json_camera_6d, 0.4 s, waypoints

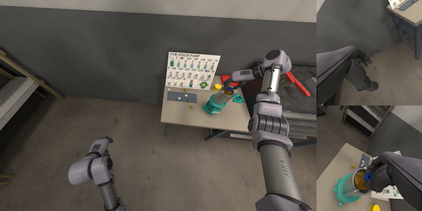R 457 -109 673, 0 49 87, -94 -30 17, 17, tips 13 31 124, 22 64 125, 5 62 124, -11 40 62, -27 37 57. L -286 251 615, -5 51 86, 12 86 -50, 59, tips 15 -10 125, 24 -84 126, 5 -84 125, -14 -85 122, -36 -84 109. Base. Camera 1574, 0 -49 -87
{"right": {"position": [0.457, -0.109, 0.673], "rotation": [-0.340, 0.821, -0.459, -0.940, -0.296, 0.167], "gripper": 0.017, "thumb": [0.013, 0.031, 0.124], "index": [0.022, 0.064, 0.125], "middle": [0.005, 0.062, 0.124], "ring": [-0.011, 0.040, 0.062], "little": [-0.027, 0.037, 0.057]}, "left": {"position": [-0.286, 0.251, 0.615], "rotation": [0.991, -0.078, 0.107, 0.121, 0.859, -0.497], "gripper": 0.059, "thumb": [0.015, -0.010, 0.125], "index": [0.024, -0.084, 0.126], "middle": [0.005, -0.084, 0.125], "ring": [-0.014, -0.085, 0.122], "little": [-0.036, -0.084, 0.109]}, "base": [0.000, 0.000, 0.000]}

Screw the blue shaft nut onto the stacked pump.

{"right": {"position": [0.456, -0.109, 0.673], "rotation": [-0.844, 0.468, -0.260, -0.536, -0.735, 0.416], "gripper": 0.002, "thumb": [0.019, 0.059, 0.113], "index": [0.021, 0.050, 0.120], "middle": [0.005, 0.050, 0.119], "ring": [-0.011, 0.041, 0.057], "little": [-0.027, 0.038, 0.054]}, "left": {"position": [-0.286, 0.251, 0.615], "rotation": [0.991, -0.077, 0.107, 0.121, 0.859, -0.497], "gripper": 0.060, "thumb": [0.015, -0.009, 0.125], "index": [0.024, -0.084, 0.126], "middle": [0.005, -0.084, 0.125], "ring": [-0.014, -0.085, 0.122], "little": [-0.036, -0.084, 0.109]}, "base": [0.000, 0.000, 0.000]}
